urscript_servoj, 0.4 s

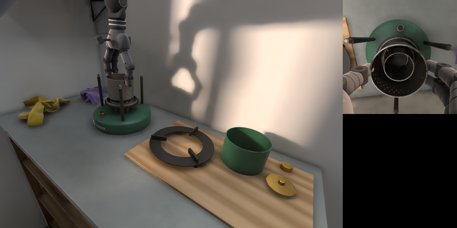R joints 129 -3 -114 85 -66 42 100, 727 224 1043, -1 2 -100, 19 98 2, 97, tips 0 -63 177, 15 57 178, -15 56 178. Torso joints 529. Camera 266 -331 1239, 75 48 -45, 56 -82 6
servoj([2.2548, -0.0537, -1.9851, 1.4787, -1.1532, 0.7303, 1.7409])
rq_move(93)
set_thumb([0.000, -0.063, 0.177])
set_index([0.015, 0.057, 0.178])
set_middle([-0.015, 0.056, 0.178])
set_torso([0.529])

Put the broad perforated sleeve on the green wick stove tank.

servoj([2.2329, -0.0610, -1.9907, 1.4914, -1.1510, 0.6954, 1.7528])
rq_move(118)
set_thumb([0.000, -0.049, 0.176])
set_index([0.015, 0.046, 0.178])
set_middle([-0.015, 0.046, 0.177])
